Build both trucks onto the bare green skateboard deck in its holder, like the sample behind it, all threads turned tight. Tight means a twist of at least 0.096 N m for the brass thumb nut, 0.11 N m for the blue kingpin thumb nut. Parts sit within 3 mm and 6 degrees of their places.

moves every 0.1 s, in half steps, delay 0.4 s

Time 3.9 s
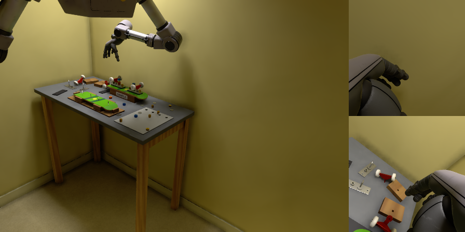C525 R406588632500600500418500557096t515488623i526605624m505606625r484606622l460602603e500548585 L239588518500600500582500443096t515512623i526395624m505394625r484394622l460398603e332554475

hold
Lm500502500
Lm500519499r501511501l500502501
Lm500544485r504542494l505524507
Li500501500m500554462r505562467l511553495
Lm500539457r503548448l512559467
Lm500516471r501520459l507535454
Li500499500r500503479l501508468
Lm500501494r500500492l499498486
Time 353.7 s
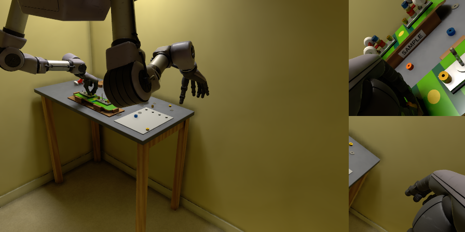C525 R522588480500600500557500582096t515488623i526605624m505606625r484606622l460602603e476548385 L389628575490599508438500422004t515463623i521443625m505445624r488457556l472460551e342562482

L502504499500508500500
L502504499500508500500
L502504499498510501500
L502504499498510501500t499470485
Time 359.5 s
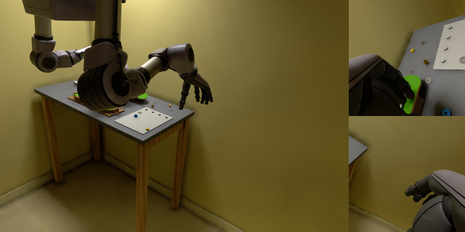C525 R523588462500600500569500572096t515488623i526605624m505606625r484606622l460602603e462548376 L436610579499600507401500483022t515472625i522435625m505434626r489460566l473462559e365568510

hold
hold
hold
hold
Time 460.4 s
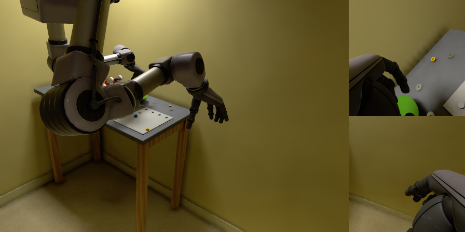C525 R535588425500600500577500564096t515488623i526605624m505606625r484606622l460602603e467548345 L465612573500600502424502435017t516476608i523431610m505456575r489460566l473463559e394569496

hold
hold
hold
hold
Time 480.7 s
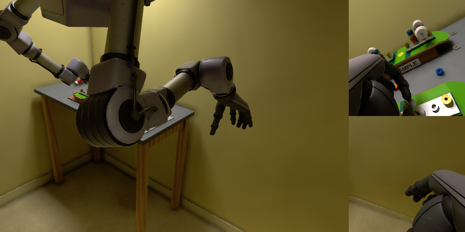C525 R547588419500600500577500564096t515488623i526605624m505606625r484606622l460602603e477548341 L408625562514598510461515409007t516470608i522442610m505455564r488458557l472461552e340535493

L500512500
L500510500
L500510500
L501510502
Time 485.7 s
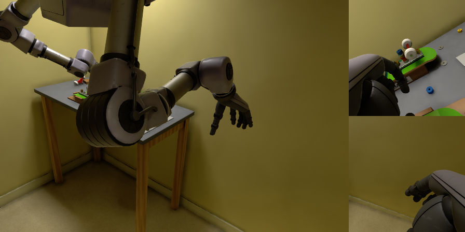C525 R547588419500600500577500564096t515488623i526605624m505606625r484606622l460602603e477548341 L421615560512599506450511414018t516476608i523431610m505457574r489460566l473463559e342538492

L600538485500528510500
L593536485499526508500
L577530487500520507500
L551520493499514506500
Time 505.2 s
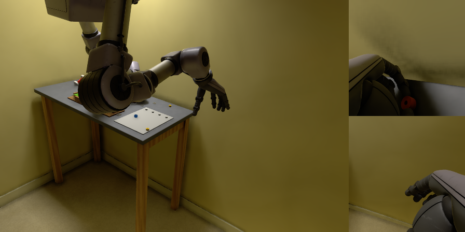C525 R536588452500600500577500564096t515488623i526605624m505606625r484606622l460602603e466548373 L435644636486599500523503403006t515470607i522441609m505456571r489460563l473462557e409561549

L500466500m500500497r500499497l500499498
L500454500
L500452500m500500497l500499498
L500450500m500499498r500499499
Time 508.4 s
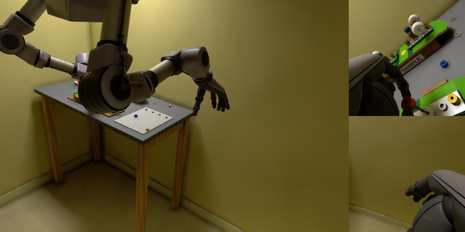C525 R536588452500600500577500564096t515488623i526605624m505606625r484606622l460602603e466548373 L407620562491599514458509410006t515469608i522442609m505455563r488457555l472460551e349545479

L502504499
L501506502499500498500
L500508500
L500508500
L500508500
L500508500
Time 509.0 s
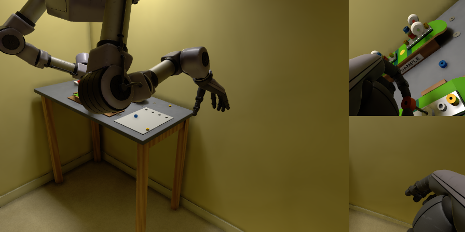C525 R536588452500600500577500564096t515488623i526605624m505606625r484606622l460602603e466548373 L408620562491599513458508410006t515469608i522442609m505455563r488457555l472460551e349545479

hold
hold
hold
hold
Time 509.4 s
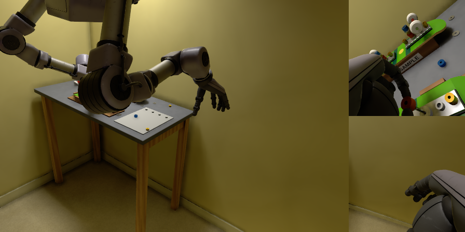C525 R536588452500600500577500564096t515488623i526605624m505606625r484606622l460602603e466548373 L408622562492599513458508410006t515469608i522442609m505455563r488457555l472460551e349545480

hold
L499502498
hold
hold
hold
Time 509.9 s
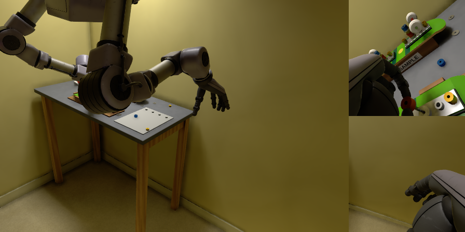C525 R536588452500600500577500564096t515488623i526605624m505606625r484606622l460602603e466548373 L408622562492599513458508410006t515469608i522442609m505455563r488457555l472460551e349545480

hold
L500502500
L500506500
L500508500
L500510500
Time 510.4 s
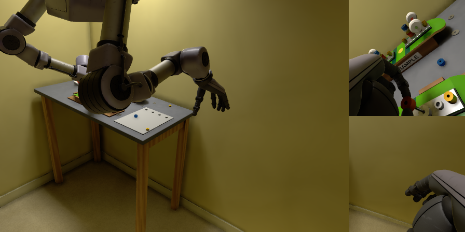C525 R536588452500600500577500564096t515488623i526605624m505606625r484606622l460602603e466548373 L407623562492599513458508410006t515469608i522442609m505455563r488457555l472460551e349545480

L500512500
L500512500
L502510499
L502510499
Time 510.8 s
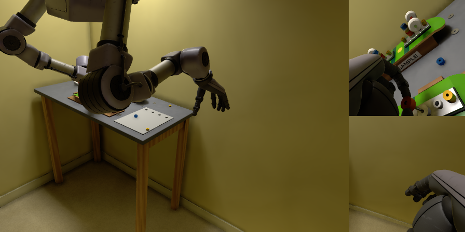C525 R536588452500600500577500564096t515488623i526605624m505606625r484606622l460602603e466548373 L407624562492599513458508410006t515469608i522442609m505455563r488457555l472460551e349546480

L500512500
L499512498
L499510498
L502510499
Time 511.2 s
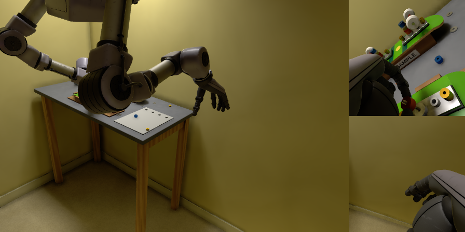C525 R536588452500600500577500564096t515488623i526605624m505606625r484606622l460602603e466548373 L408626562492599513458508410006t515469608i522442609m505455563r488457555l472460551e350546481

L500512500
L500512500
L499512498
L500510497
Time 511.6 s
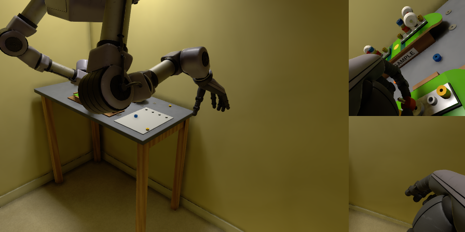C525 R536588452500600500577500564096t515488623i526605624m505606625r484606622l460602603e466548373 L407628562492599513458508410006t515469608i522442609m505455563r488457555l472460551e350547482

hold
hold
hold
Lt501496499i500504499
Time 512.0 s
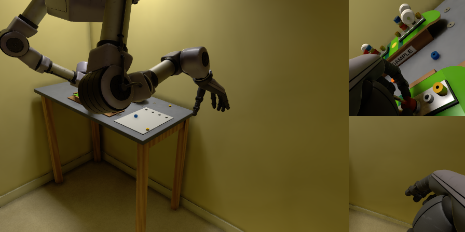C525 R536588452500600500577500564096t515488623i526605624m505606625r484606622l460602603e466548373 L407631562492599513458508410006t515469608i522442609m505455563r488457555l472460551e351548482

Lt500499500i500501500
L500500500t500501500i500500499
L500500500i500500499
Lt500501500i500499500
Lt500501500i500499500
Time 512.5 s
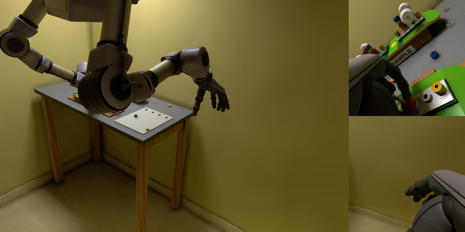C525 R536588452500600500577500564096t515488623i526605624m505606625r484606622l460602603e466548373 L407631562492599513458508410006t514469608i522441610m505455563r488457555l472460551e351548482

Lt500505500i500496500
Lt501506500i501491499m500500502r500502504l500501503
Li501493500m500501509r500503506l501502505
Lt501501500m500501507r500503507l501502506
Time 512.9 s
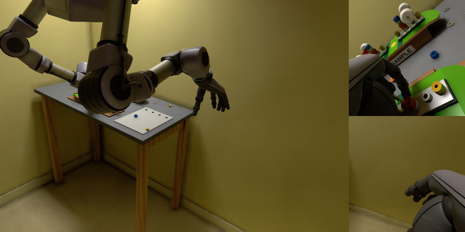C525 R536588452500600500577500564096t515488623i526605624m505606625r484606622l460602603e466548373 L407631562492599513458508410008t514470608i522440610m505455563r488457555l472460551e351548483

L500490500m500501508r500501506l500501505
L500468500r500500504
L500440500t500500501l500500502
L500414500r500500501
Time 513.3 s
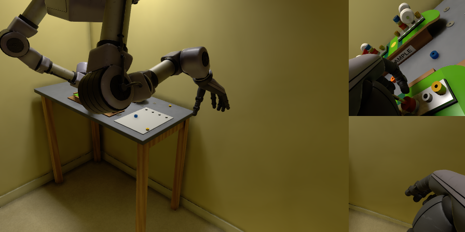C525 R536588452500600500577500564096t515488623i526605624m505606625r484606622l460602603e466548373 L407631562492599513458508410017t515476608i523432609m505456568r489459560l473462555e351548482

L503414510498490501500r500500501
L502448533496472498500
L504492556495454496500
L504520568497446495500
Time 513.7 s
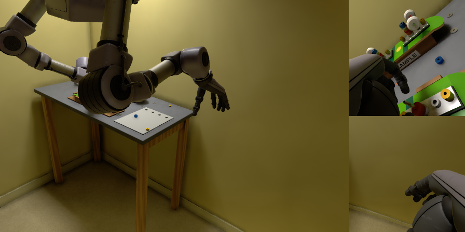C525 R536588452500600500577500564096t515488623i526605624m505606625r484606622l460602603e466548373 L407620562492599513458508410017t515476608i523432610m505457574r489460565l473463559e349545479

L504532571497442495500
L504536571495442493500
L502536572495440493500
L504536571498440494500
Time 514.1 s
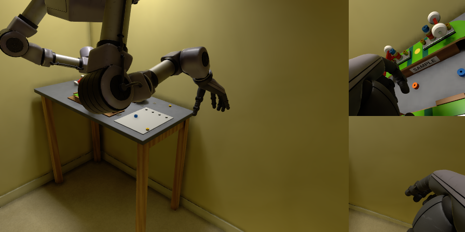C525 R536588452500600500577500564096t515488623i526605624m505606625r484606622l460602603e466548373 L408615569492599508479506402017t515476609i523432610m505457574r489460566l473463559e350548483

L503534569498442494500
L502536568498442494500
L501536563501448494500
L503538545500462497500
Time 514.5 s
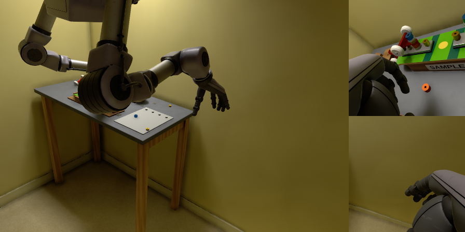C525 R536588452500600500577500564096t515488623i526605624m505606625r484606622l460602603e466548373 L409622583495600502520503402017t515476609i523432610m505457574r489460566l473463559e359558498

L501534526500476497500
L500520510
hold
L500500500
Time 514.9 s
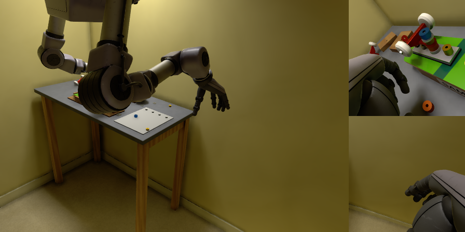C525 R536588452500600500577500564096t515488623i526605624m505606625r484606622l460602603e466548373 L409629596499600500555500417017t515476609i523432610m505457574r489460566l473463559e369564513

hold
hold
L500520500
L500540500
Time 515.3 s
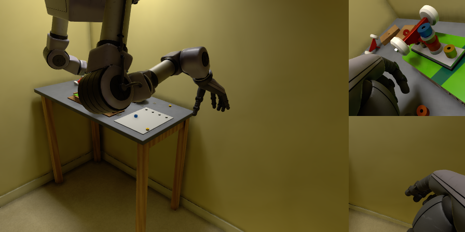C525 R536588452500600500577500564096t515488623i526605624m505606625r484606622l460602603e466548373 L409633599500600500561500421017t515476609i523432610m505457574r489460566l473463559e373566517

L502548499
L500540500
L500530500
L500524500
hold
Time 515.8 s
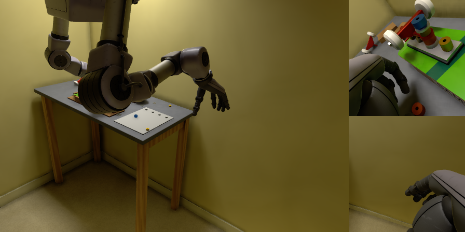C525 R536588452500600500577500564096t515488623i526605624m505606625r484606622l460602603e466548373 L410639599500600500561500421016t515476609i523432610m505457574r489460566l473463559e375566518

hold
hold
hold
L500502500t501497500i500503500
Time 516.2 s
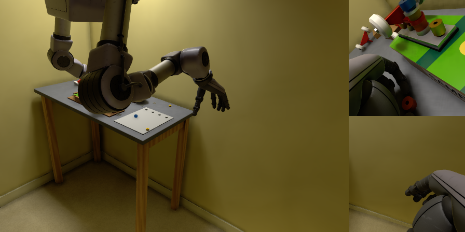C525 R536588452500600500577500564096t515488623i526605624m505606625r484606622l460602603e466548373 L410644599500600500561500421017t515476609i523432610m505457574r489460566l473463559e377567518

Lt500495500i499505500
L500500500
Li500505500
Li499505500
Lt500498500i499505500
Lt500497500i499505500
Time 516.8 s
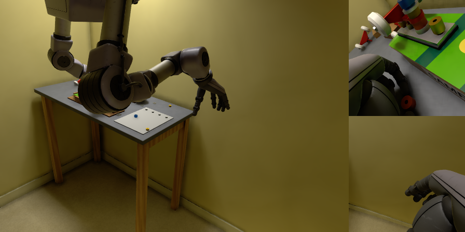C525 R536588452500600500577500564096t515488623i526605624m505606625r484606622l460602603e466548373 L410644599500600500561500421011t515472609i522435610m505457574r489460566l473463559e377567518

Lt500500499i500501499
Lt501498498i500503498m500500499r500500499l500500499
Lt502495497i500505497m500500497r500500497l500500497
Lt501494497
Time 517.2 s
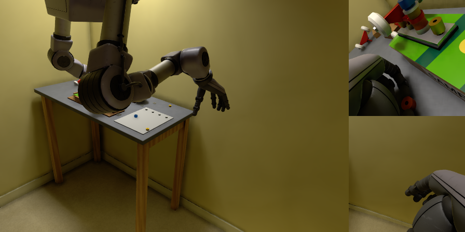C525 R536588452500600500577500564096t515488623i526605624m505606625r484606622l460602603e466548373 L410644599500600500561500421007t515470609i522441610m505457574r489460566l473463559e377567518

Lt501493498i500506497m500500497r500500497l500500497
Lm500500497r500500497
Li499507497m500500497l500500498
Lm500500497r500500497l500500498
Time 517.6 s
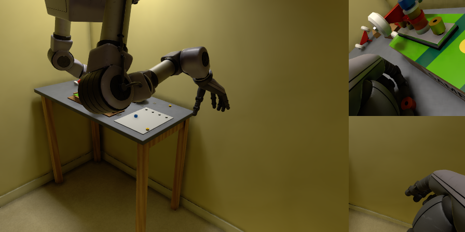C525 R536588452500600500577500564096t515488623i526605624m505606625r484606622l460602603e466548373 L410644599500600500561500421006t515470608i522442609m505457573r489460565l473463558e377567518

L500484500
L499458498m500500497r500499497l500499498
L482432488500504500500
L457418471501508502500m500500497r500499498l500499498
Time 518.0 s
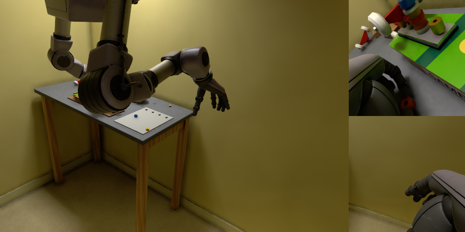C525 R536588452500600500577500564096t515488623i526605624m505606625r484606622l460602603e466548373 L410644599500600500561500421005t515469608i522442609m505457568r489460561l473463555e377567518

L434416456502514503500
L425420450502516503500
L421422448504516502500m500498499r500499499l500499499
L420422447504516502500
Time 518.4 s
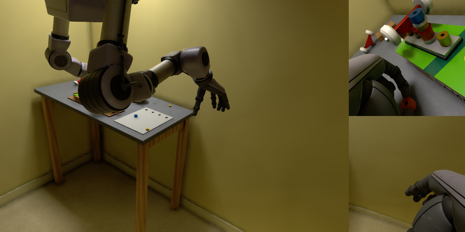C525 R536588452500600500577500564096t515488623i526605624m505606625r484606622l460602603e466548373 L407634597500600500560500420005t515469608i522442610m505457565r488459557l473462552e368564515

L427440449504516502500
L438478458501514502500
L456516470501510502500
L478546484
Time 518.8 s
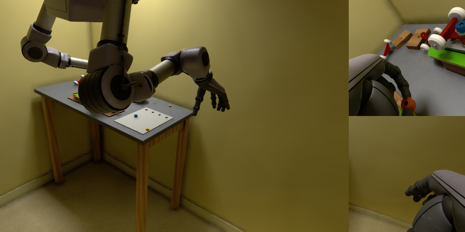C525 R536588452500600500577500564096t515488623i526605624m505606625r484606622l460602603e466548373 L394620589499600503552503415005t515469608i522442610m505456563r488458556l473461551e350555509

L497548495
L502528499
L498508501
hold
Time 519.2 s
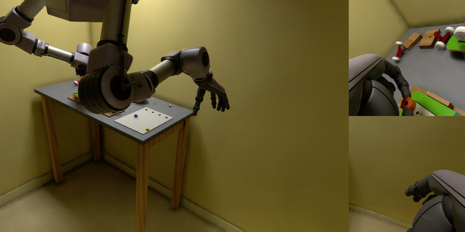C525 R536588452500600500577500564096t515488623i526605624m505606625r484606622l460602603e466548373 L381614580498600505543505410006t515469608i522442610m505455563r488457556l472460551e333540506

hold
hold
hold
L498500501500502497500
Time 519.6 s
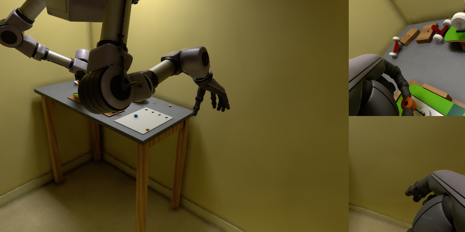C525 R536588452500600500577500564096t515488623i526605624m505606625r484606622l460602603e466548373 L381620579497600505543506410006t515469608i522442610m505455563r488457556l472460551e336543504

L500500503
L500504503
L501508502
L500508500
L500506500
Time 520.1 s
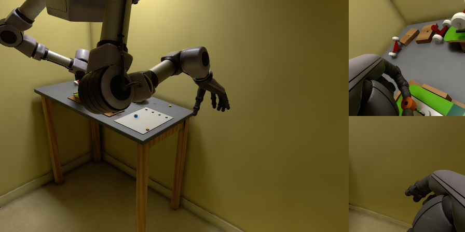C525 R536588452500600500577500564096t515488623i526605624m505606625r484606622l460602603e466548373 L381620579499600505542505409006t515469608i522442610m505455563r488457556l472460551e335542504

L500508500
L500508500
hold
L500502500
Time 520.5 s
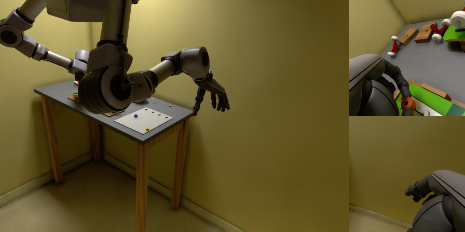C525 R536588452500600500577500564096t515488623i526605624m505606625r484606622l460602603e466548373 L381622580499600505542505409006t515469608i522442610m505455563r488457556l472460551e335543504

hold
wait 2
L500504500
L500508500
L500512500
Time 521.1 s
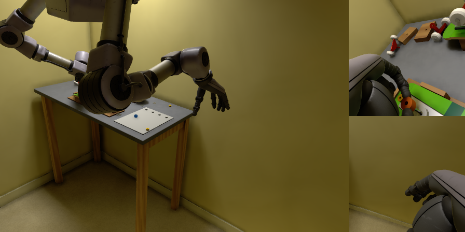C525 R536588452500600500577500564096t515488623i526605624m505606625r484606622l460602603e466548373 L381623580499600505542505409006t515469608i522442610m505455563r488457556l472460551e336543504

L500512500
L500512500
L500512500
L500512500
L500512500
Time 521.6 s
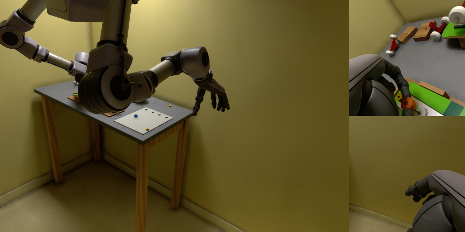C525 R536588452500600500577500564096t515488623i526605624m505606625r484606622l460602603e466548373 L381625580499600505542505409006t515469608i522442610m505455563r488457556l472460551e337544503

L500510500
L500510500
L500512500
L500512500
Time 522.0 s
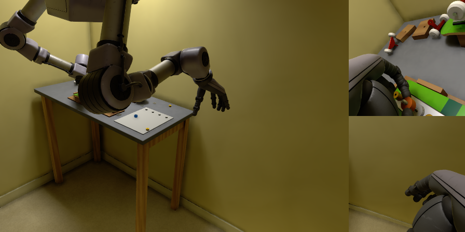C525 R536588452500600500577500564096t515488623i526605624m505606625r484606622l460602603e466548373 L381627580499600505542505409006t515469608i522442610m505455563r488457556l472460551e338545503

L500512500
L499510498
L500508500
L500502500
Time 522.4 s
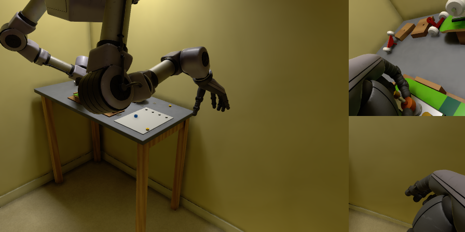C525 R536588452500600500577500564096t515488623i526605624m505606625r484606622l460602603e466548373 L381629580499600505542505409006t515469608i522442610m505455563r488457556l472460551e340546503

hold
hold
Lt501494499i499507496l500499500
hold
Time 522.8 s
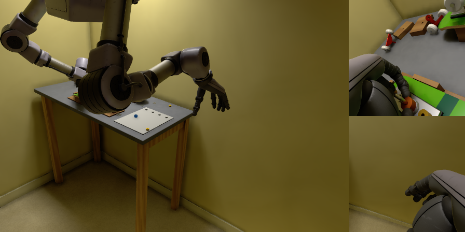C525 R536588452500600500577500564096t515488623i526605624m505606625r484606622l460602603e466548373 L381631580499600505542505409006t515469608i522442610m505455563r488457556l472460551e340547503

hold
hold
Lt501496499i499505497
Lt500499500i500501500
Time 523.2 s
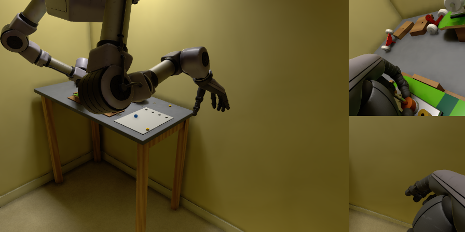C525 R536588452500600500577500564096t515488623i526605624m505606625r484606622l460602603e466548373 L381631580499600505542505409006t515469608i522442610m505455563r488457556l472460551e340547503

Lt500501500i500499500
hold
Lt500501500i500499500
Lt500501500
Lt500504500i500497500
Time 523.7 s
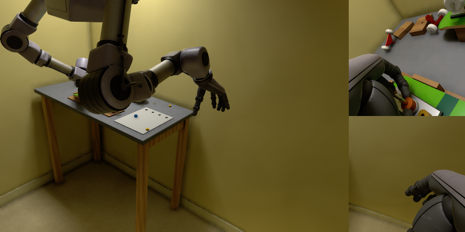C525 R536588452500600500577500564096t515488623i526605624m505606625r484606622l460602603e466548373 L381631580499600505542505409006t514470609i522442610m505455563r488457556l472460551e340547503

hold
Lt500501500i500497500m500501502r500501502l500501502
Lt501498500m500502506r500501505l501502505
L500492500m500502507r500502506l501503506
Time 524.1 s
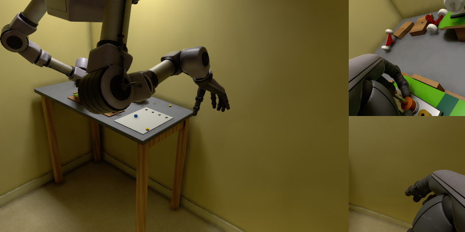C525 R536588452500600500577500564096t515488623i526605624m505606625r484606622l460602603e466548373 L381631580499600505542505409009t514471609i522440610m505455563r488457556l472460551e340547503

L500464500m500501507r500502506l500501505
L500446500m500500505r500501505l500500504
L500460500t500499500m500499504
L500488500r500500502
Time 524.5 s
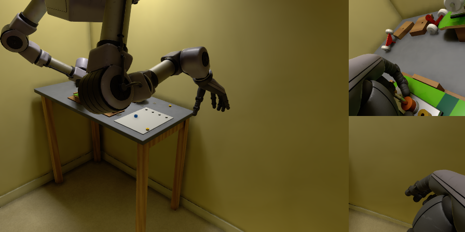C525 R536588452500600500577500564096t515488623i526605624m505606625r484606622l460602603e466548373 L381631580499600505542505409012t515473609i522437610m505456565r488458558l473461553e340547502

Lm500500501r500500501
hold
hold
hold
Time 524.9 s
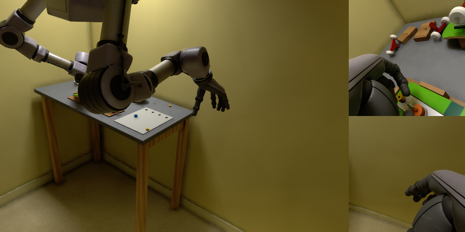C525 R536588452500600500577500564096t515488623i526605624m505606625r484606622l460602603e466548373 L381623580499600505542505409010t515472609i522437610m505457573r489460565l473462559e336543504

Lt500501502i500497503m500500502
Lt500509510i501487512m500498516
Lt500524515i502472515m500486536
Lt500535511i503468510m500455545
Lt500530504i502476502m500442532
Li501488498m500459511
